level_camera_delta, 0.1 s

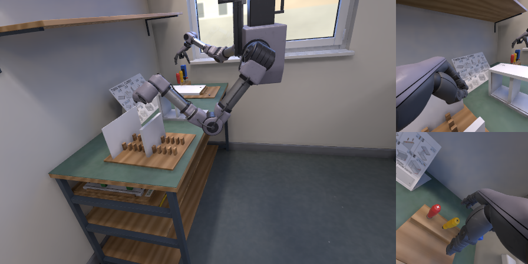R -169 338 1916, 0 100 6, -97 -1 24, 96, tips 15 -12 123, 26 106 124, 5 107 125, -11 40 66, -27 37 60. L -300 360 1092, 7 75 66, 72 42 -55, 0, tips 14 -39 123, 20 -48 125, 5 -50 124, -11 -51 122, -37 -88 109. Base. Camera 1417, -5 47 88, 99 11 0

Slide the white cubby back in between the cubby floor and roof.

R500501498500500500500t500500500i500500500m500500500r500500500l500500500 L500500498500500500500t501496499i500497500m500501500r500500500l500500500 B505549491
